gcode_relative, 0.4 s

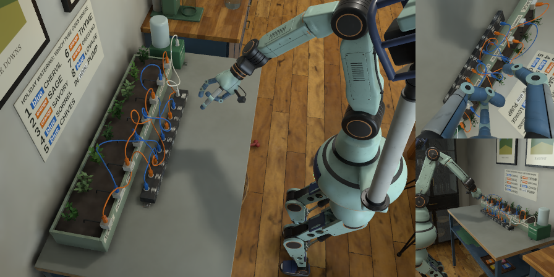R 506 -21 1062, 60 34 -72, 75 7 66, 61, tips 0 26 109, 39 22 147, -39 22 147. Base. Camera 330 960 2072, 11 -63 -77, -98 -18 1

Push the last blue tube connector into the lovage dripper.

M2
